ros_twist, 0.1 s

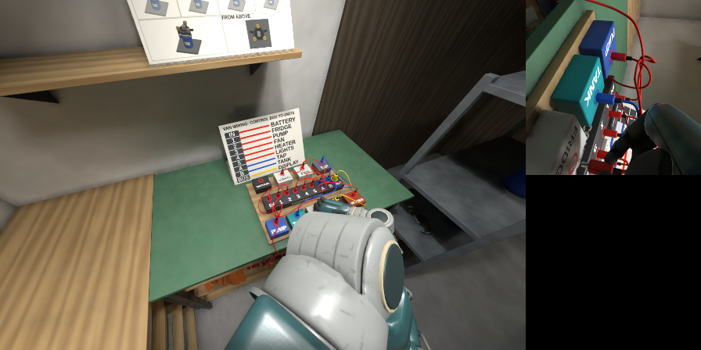R 134 -503 903, 57 -58 -59, 74 67 6, 0, tips 15 37 124, 16 59 125, 7 46 63, -10 43 56, -22 42 51. Base. Head -54 49. Camera 95 -67 1521, 39 -53 -76, -80 -59 0

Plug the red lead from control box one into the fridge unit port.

twist: {linear: {x: 0.000, y: 0.000, z: 0.000}, angular: {x: 0.00, y: 0.00, z: 0.00}}
gripper: {position: 0.000}
thumb: {thumb_x: 0.000, thumb_y: 0.000, thumb_z: 0.000}
index: {index_x: 0.000, index_y: 0.000, index_z: 0.000}
middle: {middle_x: 0.000, middle_y: 0.000, middle_z: 0.000}
ring: {ring_x: 0.000, ring_y: 0.000, ring_z: 0.000}
little: {little_x: 0.000, little_y: 0.000, little_z: 0.000}
cmd_vel: {linear: {x: 0.000, y: 0.000}, angular: {z: 0.00}}
head: {pan: 0.00, tilt: 0.00}
